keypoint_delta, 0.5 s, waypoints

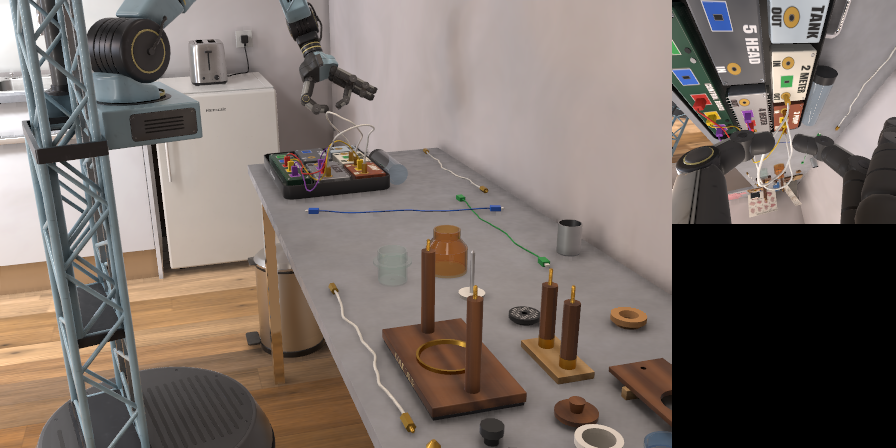R -22 409 2156, 30 85 -43, 95 -22 24, 20, tips 0 -23 158, 30 125 157, 0 20 160, -30 125 157. Base. Camera 599, -1 33 94, 100 3 0

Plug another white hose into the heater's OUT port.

R467393354483526570475531567t500500500i500500500m500500500r500500500 B500500500
